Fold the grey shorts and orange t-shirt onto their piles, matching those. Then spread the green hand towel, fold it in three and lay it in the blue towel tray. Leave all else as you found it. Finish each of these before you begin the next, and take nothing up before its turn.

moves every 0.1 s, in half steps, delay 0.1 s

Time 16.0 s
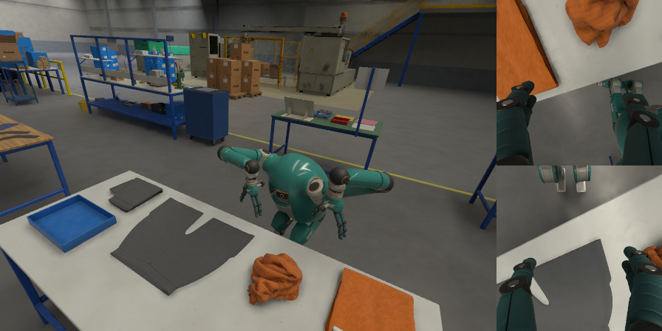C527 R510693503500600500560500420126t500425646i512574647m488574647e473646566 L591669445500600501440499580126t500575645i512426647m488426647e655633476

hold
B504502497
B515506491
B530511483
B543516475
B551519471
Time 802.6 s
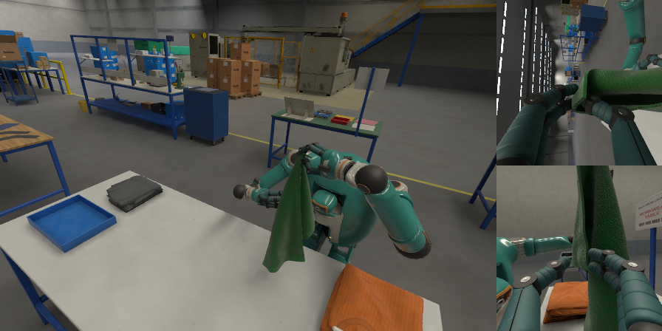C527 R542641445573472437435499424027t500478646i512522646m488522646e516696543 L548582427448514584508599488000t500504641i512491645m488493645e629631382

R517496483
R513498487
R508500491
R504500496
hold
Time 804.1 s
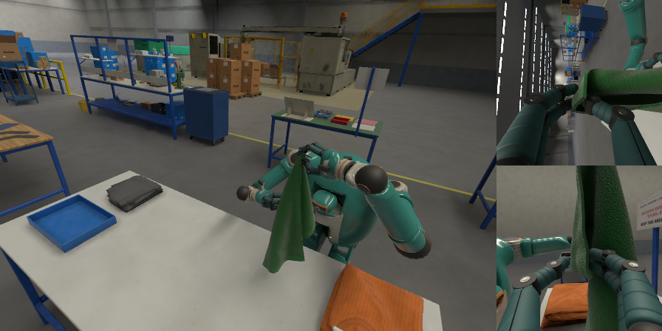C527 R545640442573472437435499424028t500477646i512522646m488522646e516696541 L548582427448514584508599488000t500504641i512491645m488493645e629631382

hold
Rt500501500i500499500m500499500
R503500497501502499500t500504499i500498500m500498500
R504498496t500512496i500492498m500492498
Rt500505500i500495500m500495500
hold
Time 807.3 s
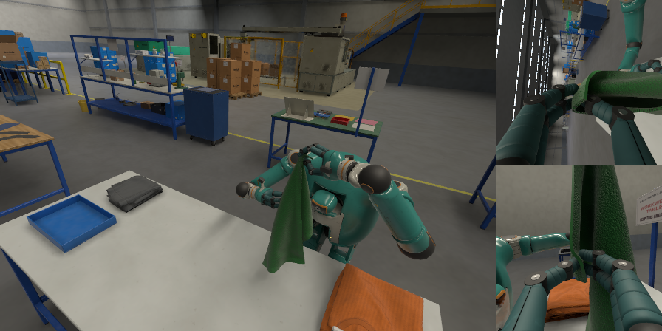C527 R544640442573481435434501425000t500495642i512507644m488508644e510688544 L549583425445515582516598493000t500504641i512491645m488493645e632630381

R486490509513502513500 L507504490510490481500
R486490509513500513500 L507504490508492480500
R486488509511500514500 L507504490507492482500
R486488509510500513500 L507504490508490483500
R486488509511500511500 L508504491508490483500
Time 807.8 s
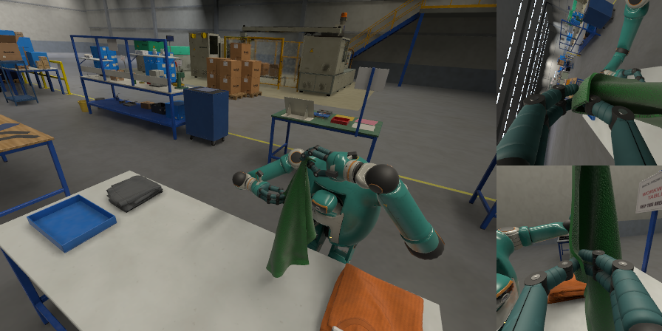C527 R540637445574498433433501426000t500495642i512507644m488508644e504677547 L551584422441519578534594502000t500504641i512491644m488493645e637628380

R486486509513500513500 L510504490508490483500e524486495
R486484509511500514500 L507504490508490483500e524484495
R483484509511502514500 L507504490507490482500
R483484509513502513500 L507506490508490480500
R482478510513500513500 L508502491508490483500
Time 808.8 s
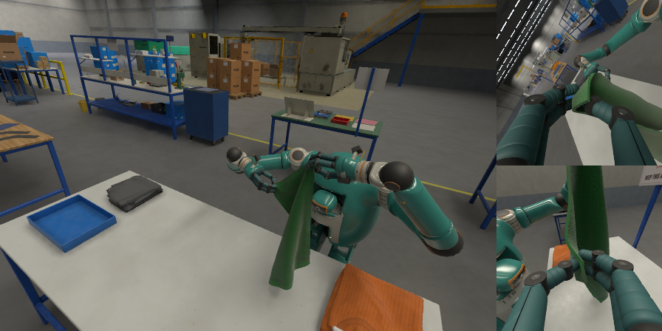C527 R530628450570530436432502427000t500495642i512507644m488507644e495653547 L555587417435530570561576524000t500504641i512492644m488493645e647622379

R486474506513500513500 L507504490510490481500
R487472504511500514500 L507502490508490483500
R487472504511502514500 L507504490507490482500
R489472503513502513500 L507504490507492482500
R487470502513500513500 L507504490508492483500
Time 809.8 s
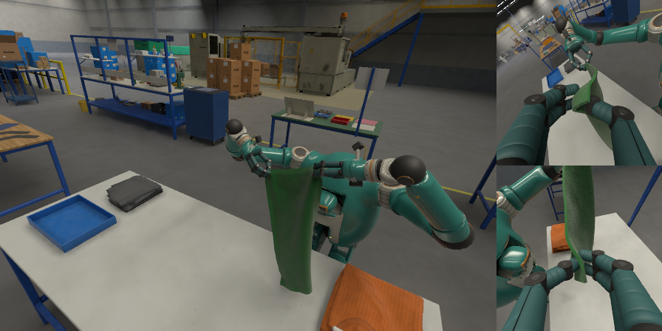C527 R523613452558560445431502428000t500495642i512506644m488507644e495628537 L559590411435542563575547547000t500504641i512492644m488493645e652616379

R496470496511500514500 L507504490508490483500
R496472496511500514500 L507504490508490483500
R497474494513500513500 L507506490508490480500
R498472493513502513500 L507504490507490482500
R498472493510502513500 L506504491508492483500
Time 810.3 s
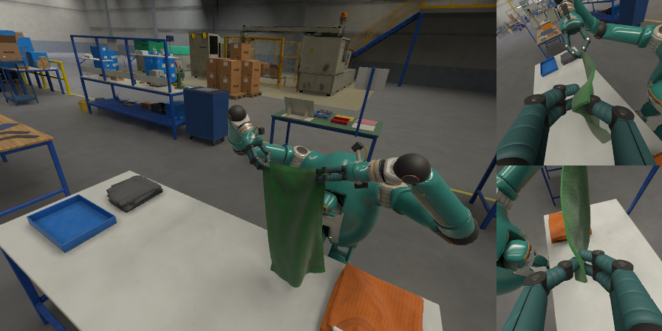C527 R521605451550573453430502428000t500495642i512506644m488507644e498616528 L561591408437548561577529557000t500504641i512492644m488493645e654612380

R498472493510500513500e518452476 L507504490508492483500
R498474490511500514500e522448477 L507502490507490482500
R500474492511502514500e524450476 L507504490507490482500
R500474492513502513500e527452476 L506504491508490483500
R500478492511500511500e527456476 L506506491508490483500
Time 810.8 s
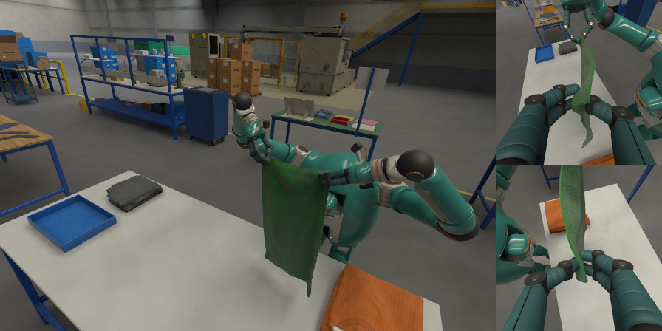C527 R521598449540583461429501429000t500495642i512506644m488507644e504603521 L563592405440554559575512565000t500504641i512493644m488493645e653610381

R498478493509500511500e525460480 L506502491507492484500
R500482494507500510500e522466488 L506500494506494489500
R500492497506502506500e514476491 L501506496503496491500
R501494499 L500502497501498496500
hold
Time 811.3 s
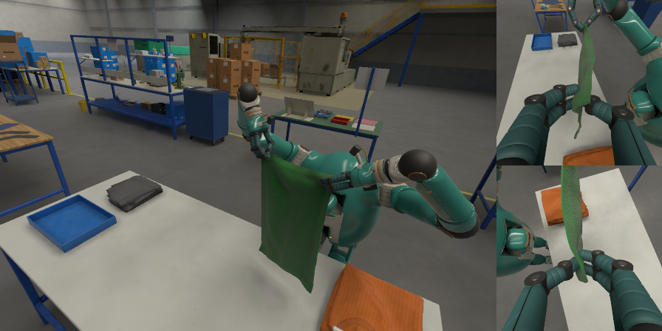C527 R521594447534588467429501430000t500495642i512506644m488507644e509595518 L564593404442558558571500570000t500504641i512493644m488493645e653608382

R499502499501500501500
hold
hold
hold
hold
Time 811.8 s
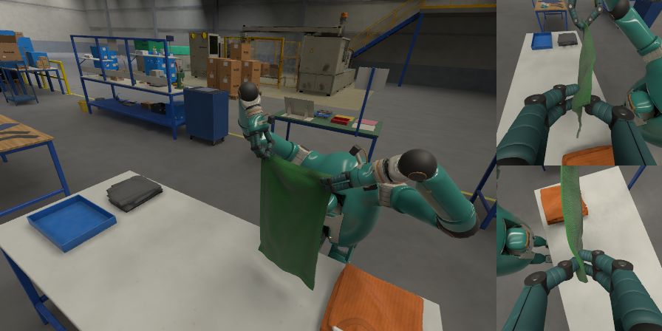C527 R520594447533589467429501430000t500495642i512506644m488507644e509595518 L564593404442557558571500570000t500504641i512493644m488493645e653609382

hold
hold
hold
hold
hold
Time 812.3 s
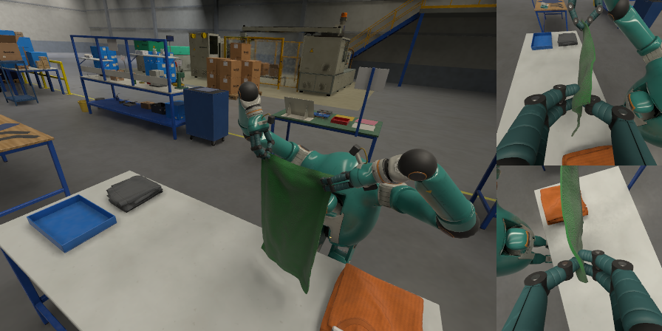C527 R521594447533589467429500430000t500495642i512506644m488507644e509595518 L564593404442557558571500570000t500504641i512493644m488493645e653609382

hold
hold
hold
hold
hold
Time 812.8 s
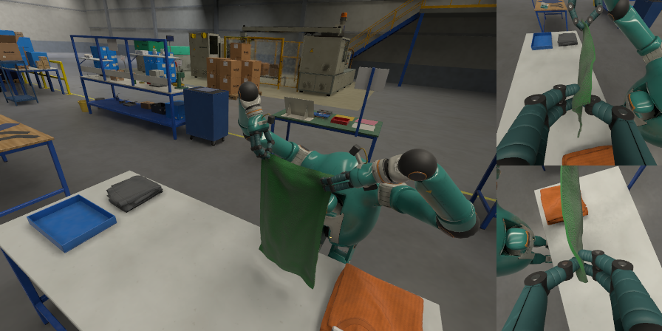C527 R520594447533589467429500430000t500495642i512506644m488507644e509595518 L564593404442557558571500570000t500504641i512493644m488493645e653609382

hold
hold
hold
hold
hold
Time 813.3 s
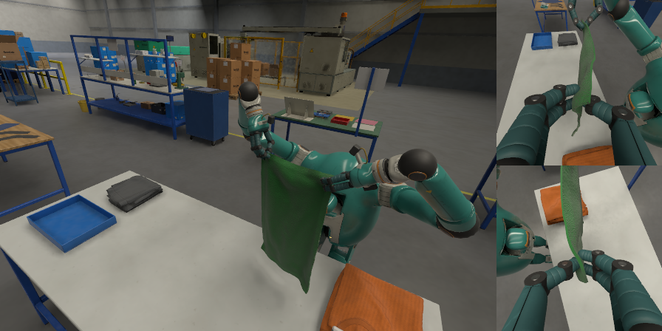C527 R520594447533589467429500430000t500495642i512506644m488507644e509595518 L564593404442557558571500570000t500504641i512493644m488493645e653609382

hold
hold
hold
hold
hold
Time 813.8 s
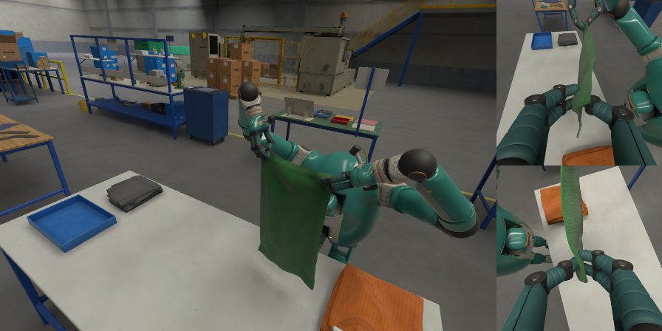C527 R520594447533589467429500430000t500495642i512506644m488507644e509595518 L564593404442557558571500570000t500504641i512493644m488493645e653609382

hold
hold
hold
hold
hold
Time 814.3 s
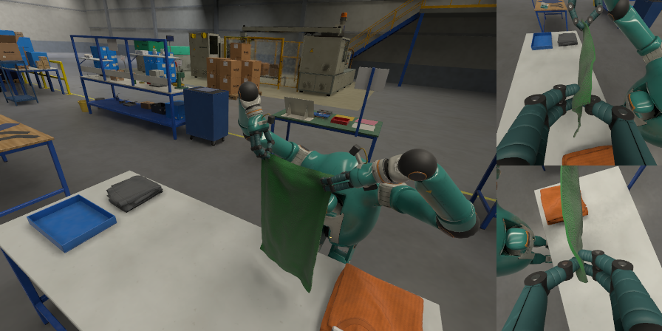C527 R520594447533589467429500430000t500495642i512506644m488507644e509595518 L564593404442557558571500570000t500504641i512493644m488493645e653609382

hold
hold
hold
hold
hold
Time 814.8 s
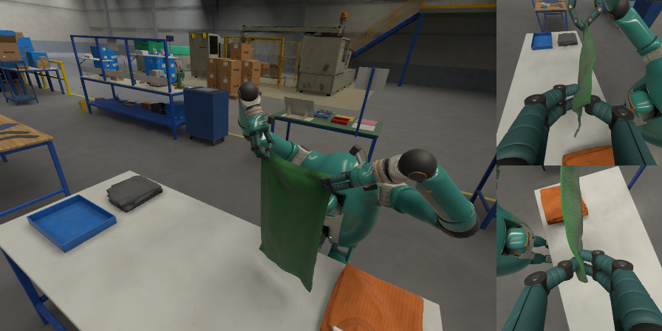C527 R520594447533589467429500430000t500495642i512506644m488507644e509595518 L564593404442557558571500570000t500504641i512493644m488493645e653609382

hold
hold
hold
hold
hold
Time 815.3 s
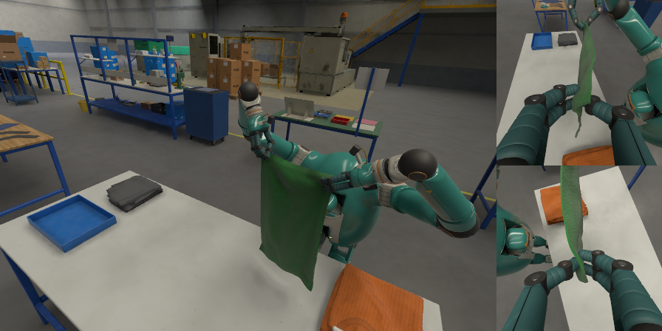C527 R520594447533589467429500430000t500495642i512506644m488507644e509595518 L564593404442557558571500570000t500504641i512493644m488493645e653609382

hold
hold
hold
hold
hold
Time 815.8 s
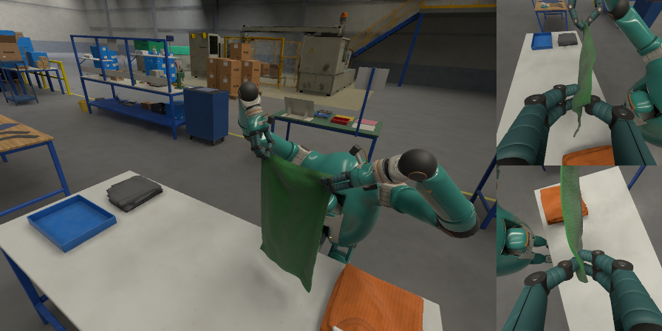C527 R520594447533589467429500430000t500495642i512506644m488507644e509595518 L564593404442557558571500570000t500504641i512493644m488493645e653609382

B499499501
B498496501
B497493502
R499498504 B495490503
B494487504
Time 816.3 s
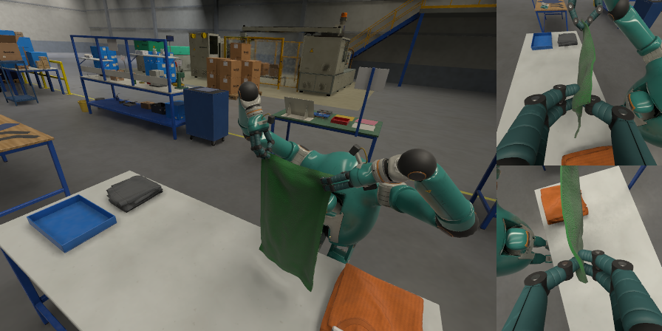C527 R520594449533589468429501429000t500495642i512506644m488507644e508595520 L563593405442557558571500571000t500504641i512493644m488493645e653609385

B493484504
B492482505
B490480506
B489478507
B489476507
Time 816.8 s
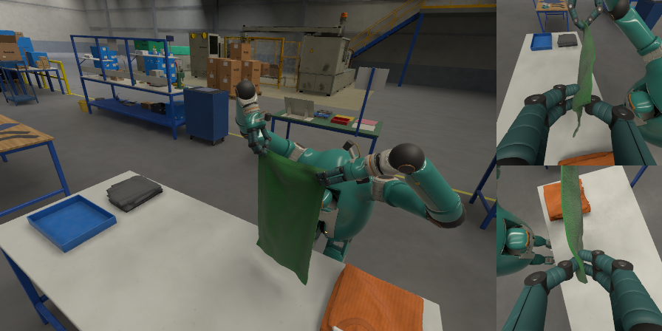C527 R518593457534589468431501428000t500495642i512506644m488507644e504595528 L562594414441557557569500572000t500504641i512493644m488493645e651609396

B488473508
B487471508
B486469509
B485468510
L501498501 B484466510
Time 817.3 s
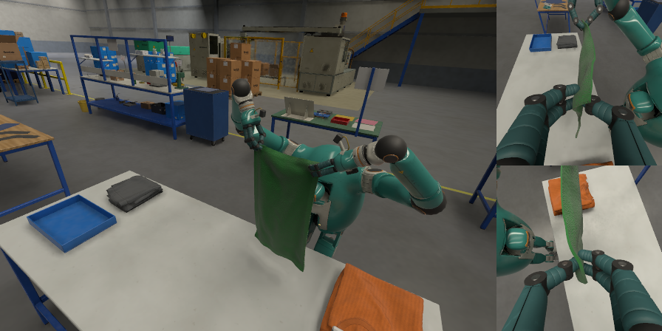C527 R513593469535589469433501426000t500495642i512506644m488507644e497595540 L559594428439557555567500574000t500504641i512493644m488493645e649609413

B483465510
B483464510
B483462511
B483461511
B482461512
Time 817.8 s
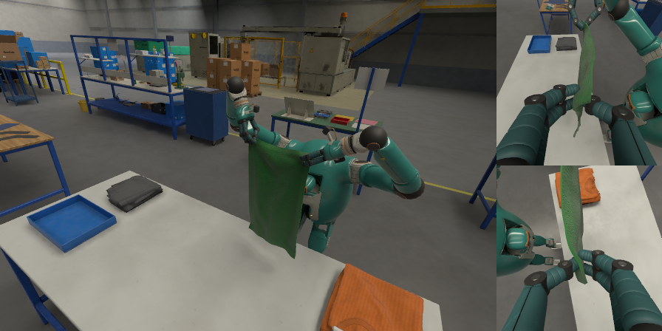C527 R508593485536589471436501423000t500495642i512506644m488507644e488595556 L555593446437557553564500577000t500504641i512493644m488493645e645609435

B482461512
B481460512
B481460511
B482460511
B482460512
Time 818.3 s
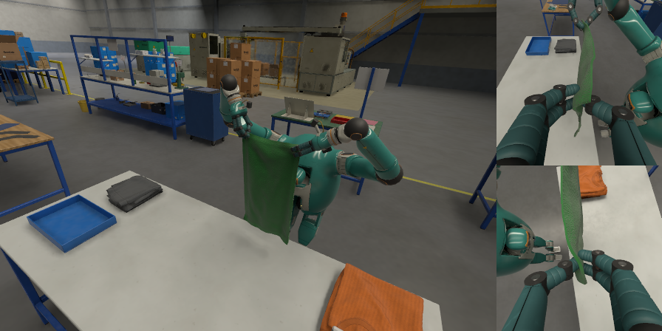C527 R500593503537589472439500421000t500495642i512506644m488507644e478595573 L549593466435557550561500579000t500504641i512493644m488493645e640608459

B482461512
B482462511
B483462511
B483463511
Lm500519490 B483464510
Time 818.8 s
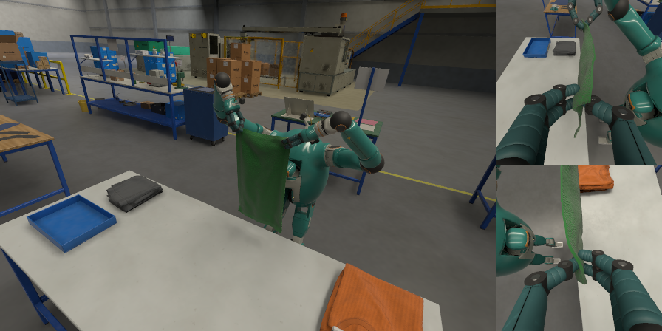C527 R492593519538589474443500418000t500495642i512506644m488507644e467595588 L543593484433557547557500582000t500504641i512493644m488493645e634608481

B484466510
B485468510
B486469509
B487471508
B487473508
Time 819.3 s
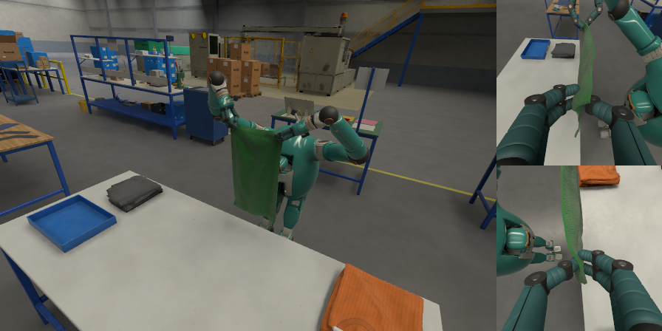C527 R485593533539589475446500416000t500495642i512506644m488507644e458595600 L537593500431557544554500584000t500504641i512493644m488493645e628609499

B488475508
B489477507
B491479506
B492482505
B493484504
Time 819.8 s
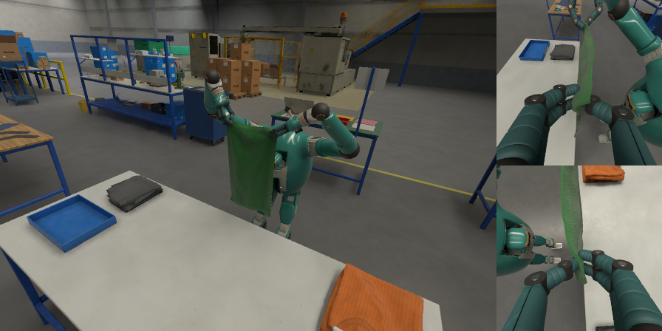C527 R480593543540589476448500415000t500495642i512506644m488507644e451595609 L532593511430557542552500586000t500504641i512493644m488493645e624608512

B493487504
B495489503
B496492502
B498495502
hold
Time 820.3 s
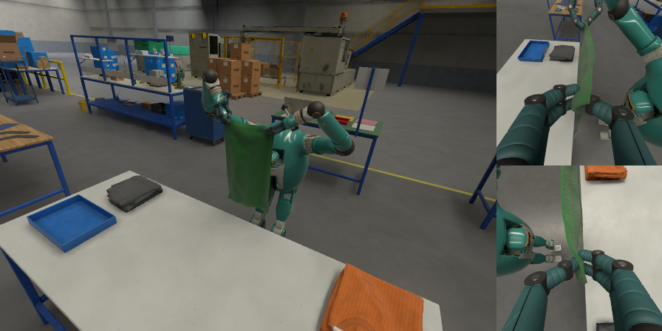C527 R477593547540589477449500414000t500495642i512506644m488507644e448595612 L530593516430558542551500586000t500504641i512493644m488493645e622608518

hold
hold
hold
hold
hold
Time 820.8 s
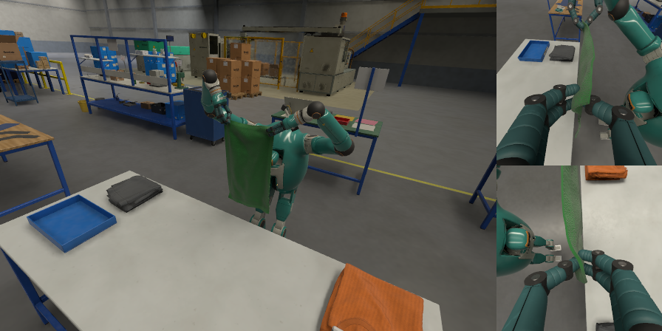C527 R477593547540589477449500414000t500495642i512506644m488507644e448595612 L530593516429557542551500586000t500504641i512493644m488493645e622608518

hold
hold
hold
hold
hold
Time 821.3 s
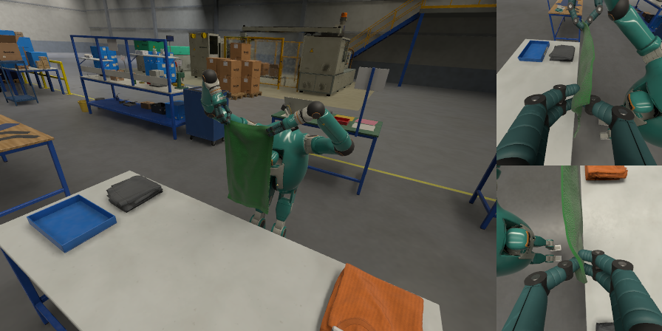C527 R477593547540589477449500414000t500495642i512506644m488507644e448595612 L530593516429557542551500586000t500504641i512493644m488493645e622608518

hold
hold
hold
hold
hold
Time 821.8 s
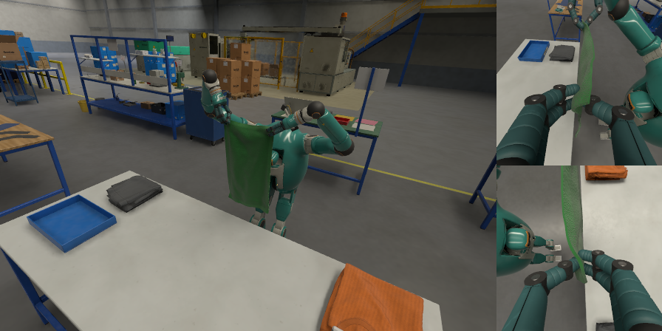C527 R477593547540589477449501414000t500495642i512506644m488507644e448595612 L530593516429557542551500586000t500504641i512493644m488493645e622608518

hold
hold
hold
hold
hold
